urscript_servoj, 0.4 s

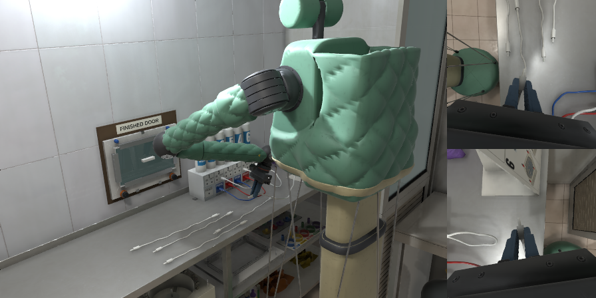R joints 48 68 -95 129 -149 86 -35, 461 -392 109, 17 -37 -91, -94 -34 -3, 12. L joints 64 15 -112 117 -124 102 11, 427 -34 109, 10 39 -92, 98 -17 3, 12. Torso joints 925. Base. Camera -764 1078 880, 75 -59 -31, -63 -78 -4
servoj([0.8310, 1.1894, -1.6573, 2.2561, -2.6082, 1.5030, -0.6158]) # right
rq_move(227) # right
servoj([1.1088, 0.2701, -1.9517, 2.0365, -2.1722, 1.7762, 0.1875]) # left
rq_move(228) # left
set_torso([0.925])
set_base([0.000, 0.000, 0.0000])

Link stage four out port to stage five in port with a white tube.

servoj([0.9051, 1.1835, -1.6551, 2.2590, -2.6516, 1.4000, -0.9058]) # right
rq_move(255) # right
servoj([1.2550, 0.2162, -2.0104, 2.0159, -2.2076, 1.6812, -0.0815]) # left
rq_move(254) # left
set_base([0.000, 0.000, -0.0001])
